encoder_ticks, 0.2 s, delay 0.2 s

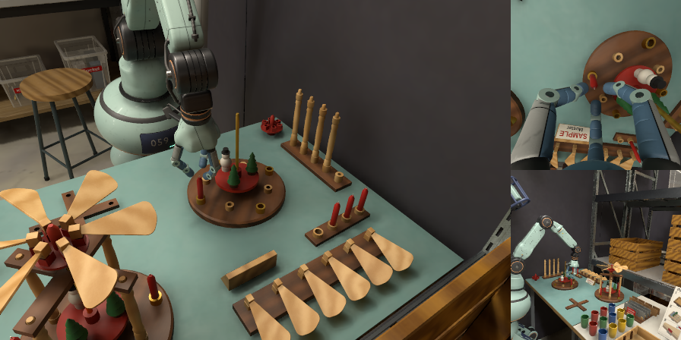R joints 6 19 106 4 52 -87, 417 -41 921, -12 5 -99, 21 98 2, 26, tips 0 -21 147, 18 11 147, -18 10 147. Torso joints 236. Base. Camera 1016 -296 1432, -65 44 -62, 54 84 4
2122,2268,3259,2090,2640,1058,26,0,-21,147,18,11,147,-18,10,147,236,0,0,2048

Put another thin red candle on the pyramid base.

2061,2349,3086,2074,2708,1096,26,0,-21,147,19,11,147,-18,10,147,236,0,0,2048
